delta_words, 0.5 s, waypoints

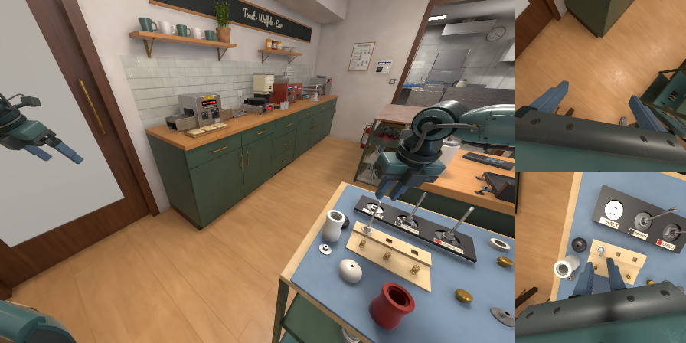R 344 285 361, 5 98 20, 99 -2 -16, 24. L -590 226 464, 8 92 38, 98 -1 -18, 110. Base. Camera 1310, 0 51 86, 100 0 0

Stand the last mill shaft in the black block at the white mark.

R right 2 down 46 away 12 tipaway 0 L right 0 B500500500
